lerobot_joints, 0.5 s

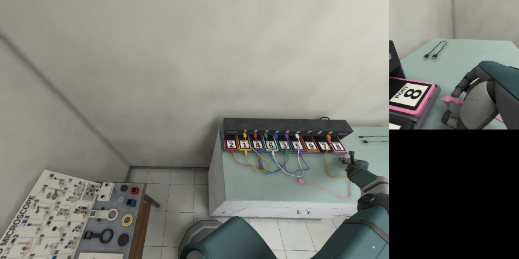R joints -5 75 57 -8 56, 868 101 25, 43 53 -73, 80 -60 3, 1, tips 18 35 106, 18 58 108, 7 44 63. Torso joints 863. Base. Head 60 55. Camera -24 236 784, 29 50 -82, 87 -50 0
{"j1.pos": -4.5, "j2.pos": 75.4, "j3.pos": 57.2, "j4.pos": -8.3, "j5.pos": 55.5, "grip.pos": 1, "thumb_x.pos": 18.1, "thumb_y.pos": 34.5, "thumb_z.pos": 106.4, "index_x.pos": 18.3, "index_y.pos": 57.6, "index_z.pos": 108.4, "middle_x.pos": 6.6, "middle_y.pos": 44.3, "middle_z.pos": 63.0, "t1.pos": 863.2, "forward.pos": 0.0, "left.pos": 0.0, "turn_left.pos": 0.0, "pan.pos": 59.9, "tilt.pos": 55.0}

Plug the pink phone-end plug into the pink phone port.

{"j1.pos": -5.3, "j2.pos": 78.0, "j3.pos": 53.2, "j4.pos": -7.0, "j5.pos": 55.6, "grip.pos": 0, "thumb_x.pos": 18.5, "thumb_y.pos": 43.8, "thumb_z.pos": 101.4, "index_x.pos": 19.9, "index_y.pos": 47.6, "index_z.pos": 102.4, "middle_x.pos": 6.6, "middle_y.pos": 44.3, "middle_z.pos": 63.1, "t1.pos": 863.2, "forward.pos": 0.1, "left.pos": 0.0, "turn_left.pos": 0.0, "pan.pos": 59.9, "tilt.pos": 55.0}
